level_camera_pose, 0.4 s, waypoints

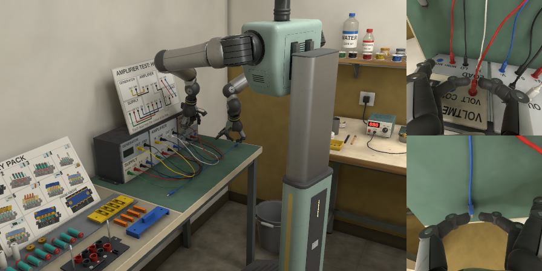R 153 785 1940, 4 96 26, -89 -8 46, 13, tips 0 -16 129, 23 102 130, 0 15 130, -23 102 129. L -100 683 1908, -14 96 24, -51 14 -85, 12, tips 0 16 128, 23 -79 144, 0 -14 131, -23 -79 145. Base. Camera 815, -1 36 93, 100 3 0
R538696735504596526411492546013t500500500i500500500m500500500r500500500 L475671727486596524449514415012t500500500i500500500m500500500r500500500 B500500500

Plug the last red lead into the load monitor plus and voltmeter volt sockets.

Rm500499500 L476671726486596524449514415000t500494501i500476485m500507500r500476484
